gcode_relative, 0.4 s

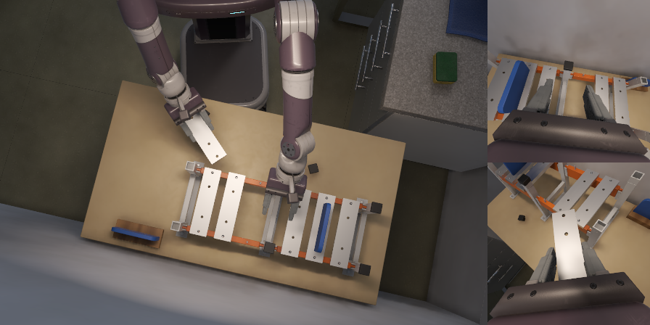R 476 -49 221, 55 34 -76, 52 -86 -1, 49. L 709 155 274, 67 -18 -72, -26 -97 0, 59. Base. Camera 740 64 1522, -13 0 -99, 4 100 0

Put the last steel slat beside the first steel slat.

T1 G91 G1 X2.5 Y2.9 Z-1.1 A-0.2 B0.1 C0.0 S39.1
T2 G91 G1 X2.6 Y3.1 Z-2.2 A-0.2 B0.1 C0.0 S59.1
M100 (base) 67.0 55.0 0.0
